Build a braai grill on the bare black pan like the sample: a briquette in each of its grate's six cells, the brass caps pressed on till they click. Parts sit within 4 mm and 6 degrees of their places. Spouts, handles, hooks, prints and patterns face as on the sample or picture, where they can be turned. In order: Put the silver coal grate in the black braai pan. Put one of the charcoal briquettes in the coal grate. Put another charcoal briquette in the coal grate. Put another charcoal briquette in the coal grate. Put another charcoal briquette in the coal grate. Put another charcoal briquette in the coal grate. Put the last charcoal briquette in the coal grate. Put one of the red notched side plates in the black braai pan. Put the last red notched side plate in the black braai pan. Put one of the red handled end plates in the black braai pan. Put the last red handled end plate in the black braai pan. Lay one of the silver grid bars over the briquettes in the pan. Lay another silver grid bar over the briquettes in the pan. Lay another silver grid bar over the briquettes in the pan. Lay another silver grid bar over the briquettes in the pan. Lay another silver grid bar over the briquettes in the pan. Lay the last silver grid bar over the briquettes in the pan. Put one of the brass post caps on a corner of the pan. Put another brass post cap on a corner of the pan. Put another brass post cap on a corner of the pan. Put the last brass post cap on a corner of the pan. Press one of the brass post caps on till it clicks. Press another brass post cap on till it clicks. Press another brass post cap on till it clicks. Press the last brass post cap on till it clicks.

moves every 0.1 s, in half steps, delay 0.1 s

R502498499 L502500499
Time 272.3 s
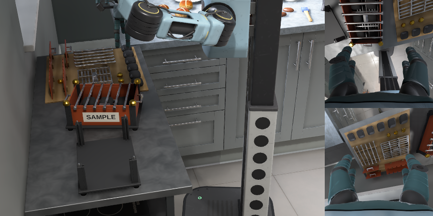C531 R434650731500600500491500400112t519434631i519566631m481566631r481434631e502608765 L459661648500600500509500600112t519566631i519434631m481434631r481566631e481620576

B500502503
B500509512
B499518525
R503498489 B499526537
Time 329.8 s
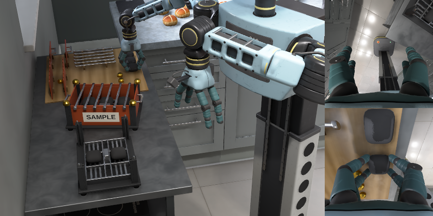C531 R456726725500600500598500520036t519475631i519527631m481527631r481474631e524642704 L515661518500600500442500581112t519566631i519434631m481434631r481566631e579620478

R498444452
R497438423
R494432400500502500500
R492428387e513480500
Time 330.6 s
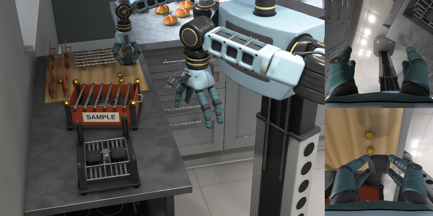C531 R453706698500600501598500519036t519475631i519527631m481527631r481474631e529636704 L515661518500600500442500581112t519566631i519434631m481434631r481566631e579620478

R490446370
R490454366e453502495
R490464361e440510493
R489474360498500501500
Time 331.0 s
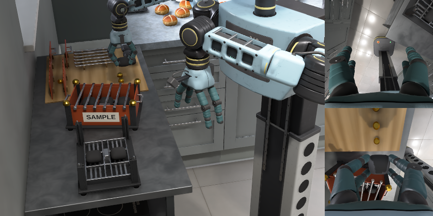C531 R451698676500600501598500519036t519475631i519527631m481527631r481474631e523635704 L515661518500600500442500581112t519566631i519434631m481434631r481566631e579620478

R489482360
R489490360
R491496359
R491498359
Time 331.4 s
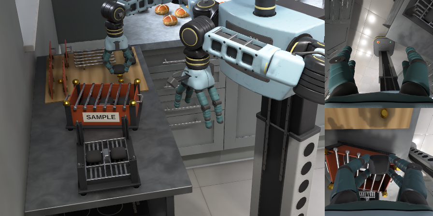C531 R449695650500600501598500519036t519475631i519527631m481527631r481474631e506637700 L515661518500600500442500581112t519566631i519434631m481434631r481566631e579620478

R491498359
R490498357
R488498358
R491498359
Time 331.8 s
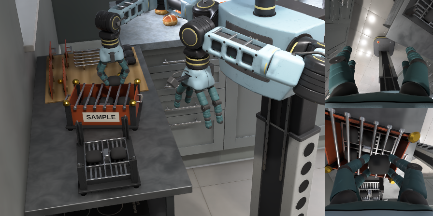C531 R447695629500600501598500519036t519475631i519527631m481527631r481474631e493639693 L515661518500600500442500581112t519566631i519434631m481434631r481566631e579620478

R491498359
R491500359
R489502360e422512392
R490506361
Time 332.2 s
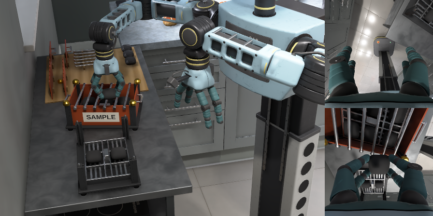C531 R444695603501600501598499519036t519475631i519527631m481527631r481474631e474643673 L515661518500600500442500581112t519566631i519434631m481434631r481566631e579620478

R490510361
R490516361
R490522361
R489528364t499514496
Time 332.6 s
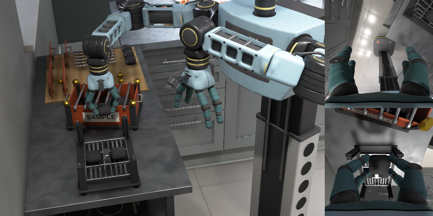C531 R442698580501600501598499519036t519475631i519527631m481527631r481474631e465645652 L515661518500600500442500581112t519566631i519434631m481434631r481566631e579619478

R490534366496502502500
R488538367
R489540369
R490540375499500503500
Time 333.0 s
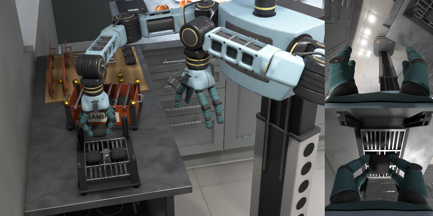C531 R440703560501600500598499518036t519475631i519527631m481527631r481474631e463647636 L515661518500600500442500581112t519566631i519434631m481434631r481566631e579619478

R490540384
R493538407
R494536440
R496530471
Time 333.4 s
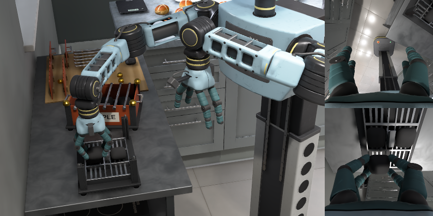C531 R439710540501600501598499518036t519475631i519527631m481527631r481474631e469650610 L515661518500600500442500581112t519566631i519434631m481434631r481566631e579619478

hold
hold
hold
hold
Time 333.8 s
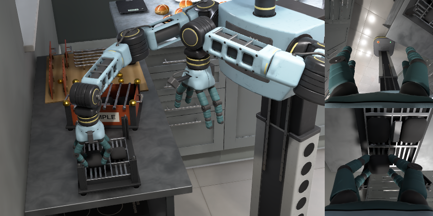C531 R438713539500600500598500518036t519475631i519527631m481527631r481474631e469651609 L515661518500600500442500581112t519566631i519434631m481434631r481566631e579619478

hold
R501512502
R501524502
R499534503
R500536504
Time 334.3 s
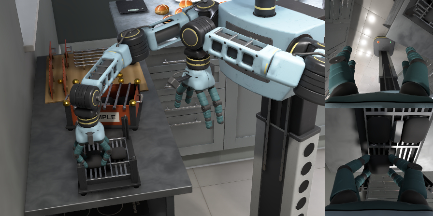C531 R438715538500600500598500518036t519475631i519527631m481527631r481474631e470653608 L515661518500600500442500581112t519566631i519434631m481434631r481566631e579619478

R502534504
R502528504
hold
R503508501
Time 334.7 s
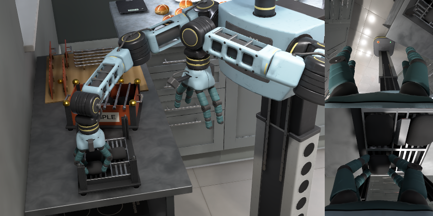C531 R438720539500600500598500518036t519475631i519527631m481527631r481474631e471654607 L515661518500600500442500581112t519566631i519434631m481434631r481566631e579619478

hold
hold
hold
Rt500507499i500488497m500488497r500511498
Rt500501500i500501500m500501500r500501500
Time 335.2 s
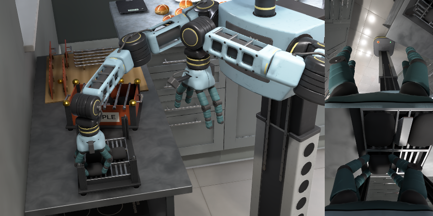C531 R438722539500600500598500518036t519475631i519527631m481527631r481474631e471655607 L515661518500600500442500581112t519566631i519434631m481434631r481566631e579619478

Rt500498500i500502500m500502500r500498500
Rt500496500i500504500m500504500r500496500
Rt500493500i500506500m500506500r500493500
Rt500492500i500507500m500507500r500493500
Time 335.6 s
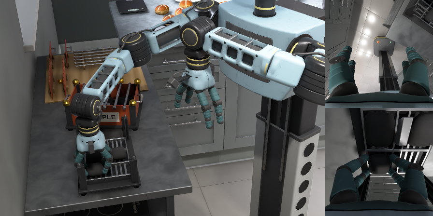C531 R438722539500600500598500518042t519471631i519530631m481530631r481471631e471655607 L515661518500600500442500581112t519566631i519434631m481434631r481566631e579620478

Rt500495500i500504500m500504500r500496500
R502498504t500499500i500501500m500501500
R503488505
R503468505
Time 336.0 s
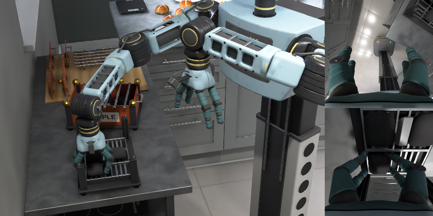C531 R438722539500600500598500518053t519466631i519535631m481534631r481466631e471655607 L515661518500600500442500581112t519566631i519434631m481434631r481566631e579619478

R504452521
R506444546
R506440578
R509440605
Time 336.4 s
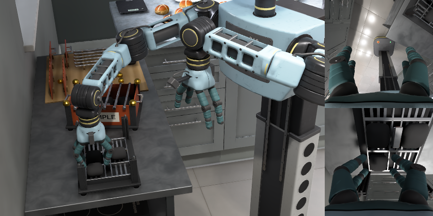C531 R438714543500600500598500518052t519466631i519534631m481534631r481466631e468653612 L516661518500600500442500581112t519566631i519434631m481434631r481566631e579620478

R510438625
R511438631
R512438633
R512442633
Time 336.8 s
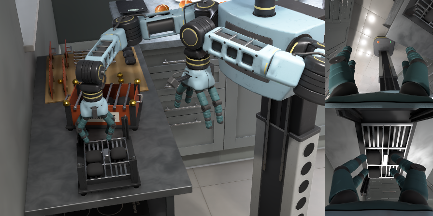C531 R440703565499600499598501518052t519466631i519534631m481534631r481466631e463648638 L515661518500600500442500581112t519566631i519434631m481434631r481566631e579620478

R514446637
R515452639
R514458641
R514466641
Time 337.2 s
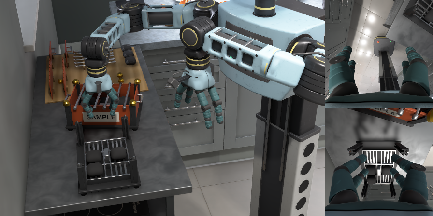C531 R441695587499600499598501518052t519466631i519534631m481534631r481466631e467644660 L515661518500600500442500581112t519566631i519434631m481434631r481566631e579620478

R515474643
R513484644502498499500
R514490646
R514496646
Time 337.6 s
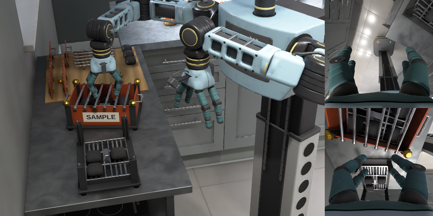C531 R443692611499600499598501519052t519466631i519534631m481534631r481466631e478642680 L515661518500600500442500581112t519566631i519434631m481434631r481566631e579620478

R514500646
R516504645
R516508645e595490568
R515514643
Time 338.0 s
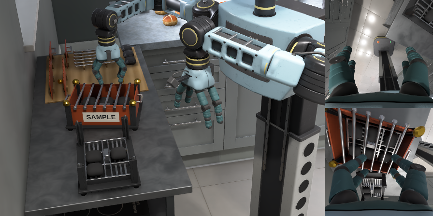C531 R445692635499600499598501519052t519466631i519534631m481534631r481466631e495638694 L515661518500600500442500581112t519566631i519434631m481434631r481566631e579620478

R514518641
R514522641502500499500
R516526640
R516528640
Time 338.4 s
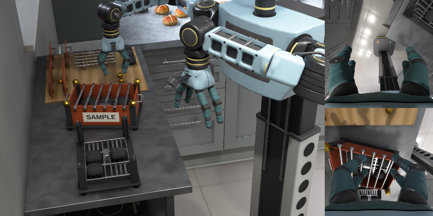C531 R447696659500600499598500519052t519466631i519534631m481534631r481466631e511637701 L515661518500600500442500581112t519566631i519434631m481434631r481566631e579620478

R516530640e566492515
R514530641e557496511
R513530639e549500508
R513530639e534502505
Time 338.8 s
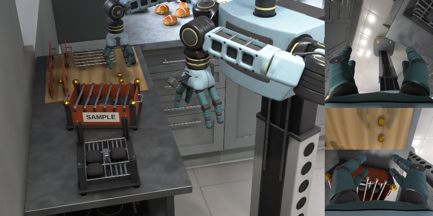C531 R448701682500600499598500519052t519466631i519534631m481534631r481466631e521636704 L515661518500600500442500581112t519566631i519434631m481434631r481566631e579620478

R515532639e527506504
R515532639502498499500
R515532639
R515530639
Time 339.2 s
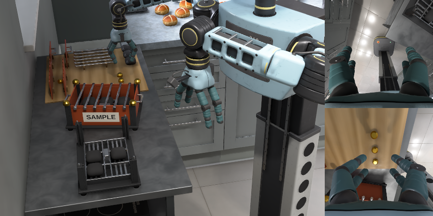C531 R450706703500600499598500519052t519466631i519534631m481534631r481466631e525636704 L515661518500600500442500581112t519566631i519434631m481434631r481566631e579620478

R515530639503500501500
R513530639e477520498
R512530633e467526497
R512528624
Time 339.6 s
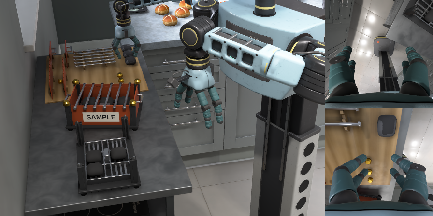C531 R452712726500600499598500520052t519466631i519534631m481534631r481466631e523638704 L515661518500600500442500581112t519566631i519434631m481434631r481566631e579620478

R511528600
R506528569
R504524538
hold
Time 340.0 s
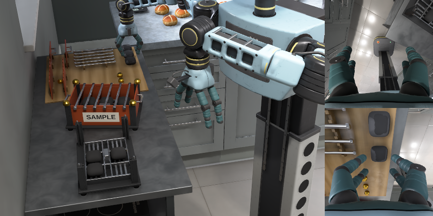C531 R453717743500600499598500520052t519466631i519534631m481534631r481466631e516643703 L515661518500600500442500581112t519566631i519434631m481434631r481566631e579620478

hold
hold
hold
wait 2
R501498497
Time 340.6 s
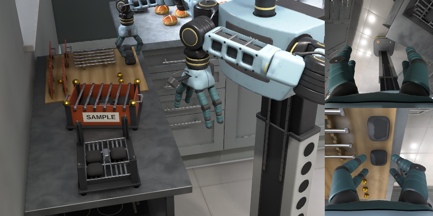C531 R453718743500600500598500520052t519466631i519534631m481534631r481466631e515643703 L515661518500600500442500581112t519566631i519434631m481434631r481566631e579620478

R503498496
R503498496
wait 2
R502510499
R502524499
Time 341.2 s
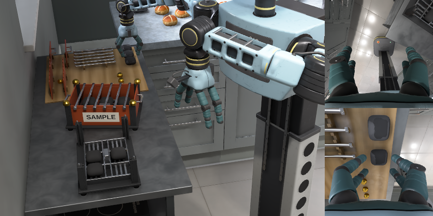C531 R453718743500600500598500520052t519466631i519534631m481534631r481466631e515643703 L515661518500600500442500581112t519566631i519434631m481434631r481566631e579620478

R502536499
R502540499
R504536498
R504530500
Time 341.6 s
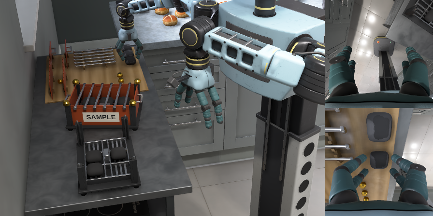C531 R453724743500600500598500520052t519466631i519534631m481534631r481466631e513645702 L515661518500600500442500581112t519566631i519434631m481434631r481566631e579620478

R504518498
R502508499
hold
hold
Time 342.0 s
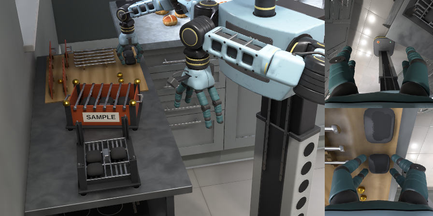C531 R453728743500600500598500519052t519466631i519534631m481534631r481466631e512646702 L515661518500600500442500581112t519566631i519434631m481434631r481566631e579620478

hold
Rt500505500i500495500m500495500r500505500
hold
Rt500505500i500495500m500495500r500505500
Rt500505500i500495500m500495500r500505500
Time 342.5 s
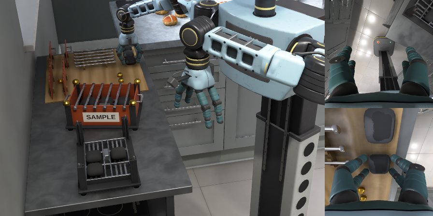C531 R453728743500600500598500520044t519470631i519531631m481531631r481470631e512646702 L515661518500600500442500581112t519566631i519434631m481434631r481566631e579620478

Rt500505500i500495500m500495500r500505500
Rt499500500i500499500m500495500r500505500
Rt500503499i500495499m500496499r500504499
Rt500509498i500486497m500487497r500512497
Rt500515496i500478494m500479494r500520494
